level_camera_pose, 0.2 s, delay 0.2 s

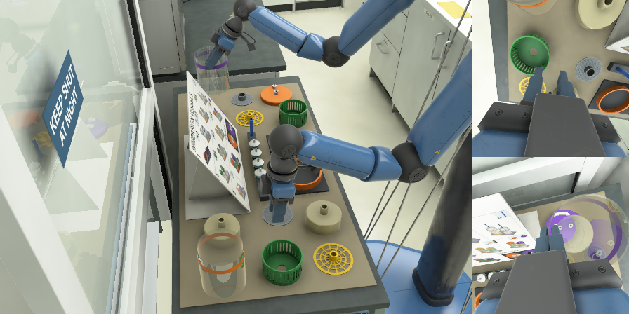R -127 772 1424, -56 82 -4, -7 0 100, 7. L 59 855 799, -8 100 -1, -12 0 99, 28. Base. Camera 1026, -3 64 77, 100 5 0
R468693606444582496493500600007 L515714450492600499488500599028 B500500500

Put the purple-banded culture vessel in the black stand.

R486689598444583495490499600000
